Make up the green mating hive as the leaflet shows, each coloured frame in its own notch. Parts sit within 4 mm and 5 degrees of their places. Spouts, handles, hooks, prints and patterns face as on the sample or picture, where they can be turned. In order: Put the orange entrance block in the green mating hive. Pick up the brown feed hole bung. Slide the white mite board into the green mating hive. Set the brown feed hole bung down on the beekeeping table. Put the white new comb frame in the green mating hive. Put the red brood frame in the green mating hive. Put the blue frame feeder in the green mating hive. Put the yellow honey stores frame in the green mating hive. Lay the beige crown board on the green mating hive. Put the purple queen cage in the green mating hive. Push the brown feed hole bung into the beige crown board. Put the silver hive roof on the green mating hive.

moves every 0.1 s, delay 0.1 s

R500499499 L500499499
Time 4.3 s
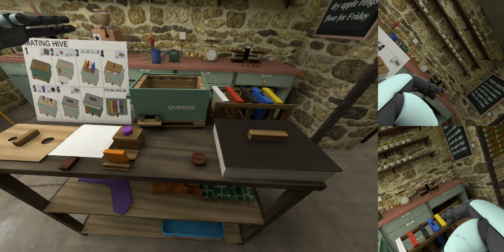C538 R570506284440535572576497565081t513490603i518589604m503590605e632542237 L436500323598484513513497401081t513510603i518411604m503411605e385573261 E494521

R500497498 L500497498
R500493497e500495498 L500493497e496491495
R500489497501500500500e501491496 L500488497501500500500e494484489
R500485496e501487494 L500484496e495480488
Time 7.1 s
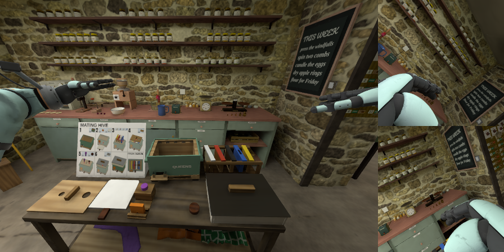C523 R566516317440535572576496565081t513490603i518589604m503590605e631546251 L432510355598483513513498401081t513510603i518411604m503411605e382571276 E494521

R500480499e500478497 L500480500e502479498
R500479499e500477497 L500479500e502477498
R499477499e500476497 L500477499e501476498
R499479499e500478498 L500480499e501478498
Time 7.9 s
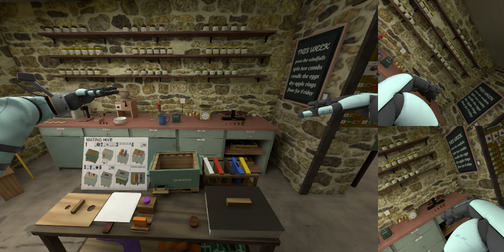C521 R566518322440535572576497565081t513490603i518589604m503590605e630547254 L432513360598484513513498401081t513510603i518411604m503411605e382572279 E494521

R500489499e501490500 L500490499e500488498
R500494499 L500495499e500495499
L500497499e500498500
hold
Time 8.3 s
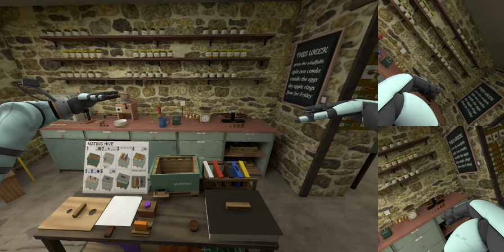C521 R565520323440535572576497565081t513490603i518589604m503590605e630548254 L432515361598484513513497401081t513510603i518411604m503411605e382573279 E494521

hold
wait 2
E500505
E500526
E500555
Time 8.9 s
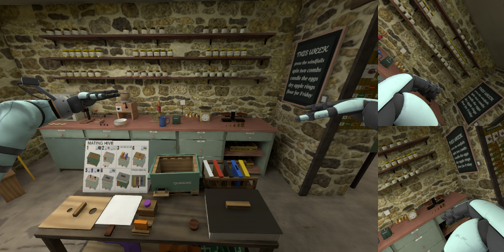C523 R565519323440535572576497565081t513490603i518589604m503590605e630548254 L432514361598484513513497401081t513510603i518411604m503411605e382572279 E494523

E500578
E500582
E500565
hold
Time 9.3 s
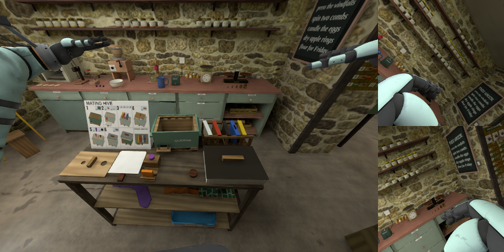C542 R565513325440535572576497565081t513490603i518589604m503590605e630541257 L431507363598484513513497401081t513510603i518411604m503411605e382565281 E494541

hold
hold
hold
hold
hold
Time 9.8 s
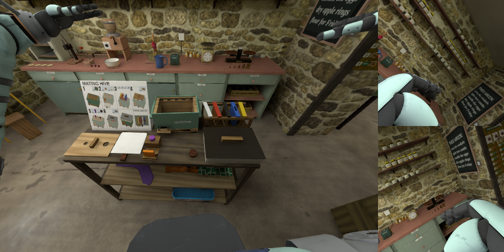C545 R565511326440535572576497565081t513490603i518589604m503590605e630540257 L431506364598484514513497401081t513510603i518411604m503411605e382564281 E494545

hold
B501497501
B504488502
B509476504
B513465507
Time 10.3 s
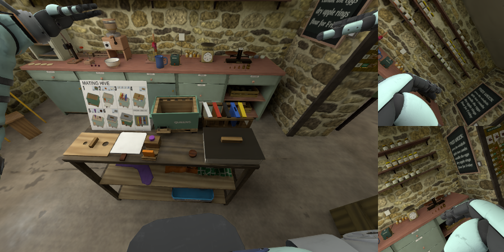C545 R565511326440535572576496565081t513490603i518589604m503590605e632540258 L431506364598483513513497401081t513510603i518411604m503411605e383564282 E494545

B516455509
B519448510
B521444510
B521443511
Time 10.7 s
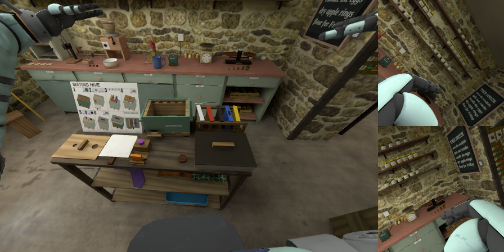C545 R566512326439535572576497565081t513490603i518589604m503590605e630540257 L432505364598484513513497401081t513510603i518411604m503411605e382563282 E494545

B520445511
B518451510
B516459508
B512468506
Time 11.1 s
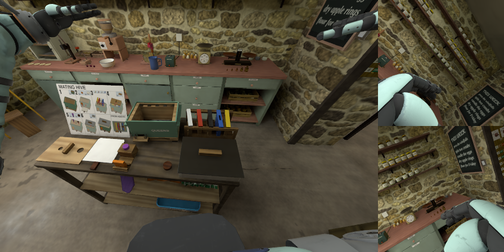C545 R565512326439535571576497565081t513490603i518589604m503590605e628539256 L431505363598484514513497401081t513510603i518411604m503411605e380564280 E494545

B507480504
B503492501
hold
hold
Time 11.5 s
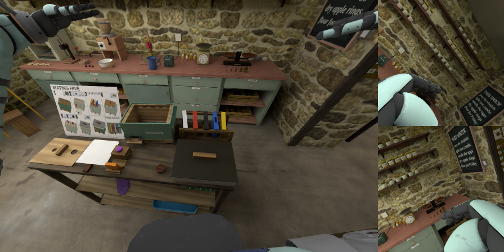C545 R564511325439535571576497565081t513490603i518589604m503590605e628538256 L430505363598484514513497401081t513510603i518411604m503411605e380564280 E494545

hold
hold
hold
hold
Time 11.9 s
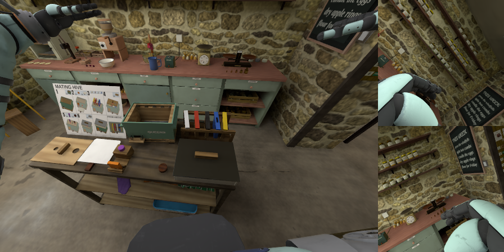C545 R565511326440535572576497565081t513490603i518589604m503590605e631540258 L431506364598483513513497401081t513510603i518411604m503411605e383564282 E494545

hold
hold
hold
hold
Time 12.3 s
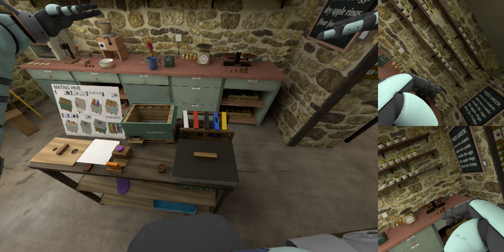C545 R565511326440535572576497565081t513490603i518589604m503590605e630540257 L431506363598484514513497401081t513510603i518411604m503411605e382564281 E494545

Li499500500m500506500
Li498500500m500528495
Li496500500m501547477
Li496500500m502543464
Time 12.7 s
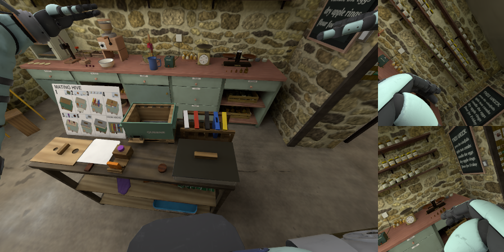C545 R565511326440535572576497565081t513490603i518589604m503590605e631539257 L431506364598484513513497401078t513510603i516411604m503429603e382564281 E494545

Lm503524467
Lm502508481
hold
Lm500501495
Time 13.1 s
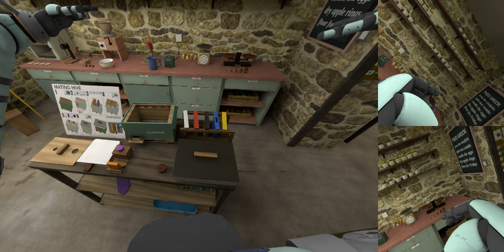C545 R565511326440535572576497565081t513490603i518589604m503590605e630539257 L431506364598484513513497401060t513510603i513412604m505464566e382564281 E494545

L500500498t500498501i500503501m500500496
L498506497499498501500t500496501i500504501
L496514494498496502500t500482504i500518504m500500498
L493525490497493503500t500498501i500501500m500500499
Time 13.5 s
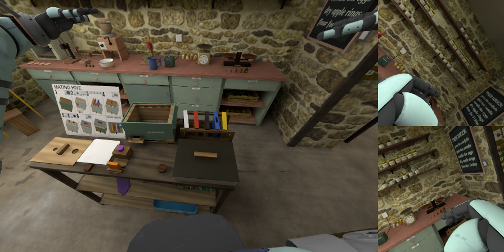C545 R565511326440535572576497565081t513490603i518589604m503590605e630539257 L430509363597485517516496401051t513505605i513421607m505464562e380565278 E494545

L490533487496491504500t500487502i500510501m500500498
L488539485495490505500t500506499i500490498m500500501
L487544485495489506500m500500501
L487546485495488506500
